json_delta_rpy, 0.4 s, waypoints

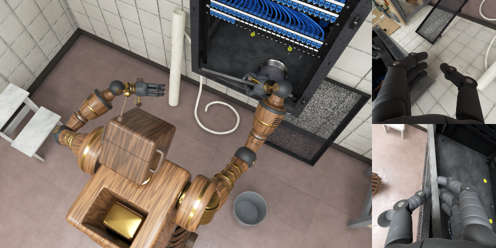R 694 -157 1332, 24 67 -70, 90 11 42, 0, tips 0 -13 142, 23 14 145, 0 1 144, -23 -1 144. L 539 247 1192, 61 -64 -47, 25 71 -66, 26, tips 0 22 145, 23 -21 147, 0 -21 147, -23 -21 147. Camera -117 -316 2676, 34 22 -92, 48 -88 -3

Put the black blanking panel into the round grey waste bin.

{"right": {"position": {"x": -16.0, "y": 0.2, "z": 1.7}, "rotation": {"roll": 2.9, "pitch": -4.5, "yaw": 0.6}, "thumb": {"thumb_x": 0.0, "thumb_y": 21.1, "thumb_z": -11.3}, "index": {"index_x": 0.0, "index_y": -13.9, "index_z": -5.4}, "middle": {"middle_x": 0.0, "middle_y": -11.4, "middle_z": -6.3}, "ring": {"ring_x": 0.0, "ring_y": -10.8, "ring_z": -6.0}}, "left": {"position": {"x": -0.4, "y": 0.0, "z": 0.1}, "grip": 0.21, "thumb": {"thumb_x": 0.0, "thumb_y": 0.8, "thumb_z": 0.3}, "index": {"index_x": 0.0, "index_y": 0.1, "index_z": 0.1}, "middle": {"middle_x": 0.0, "middle_y": 0.1, "middle_z": 0.1}, "ring": {"ring_x": 0.0, "ring_y": 0.1, "ring_z": 0.0}}}
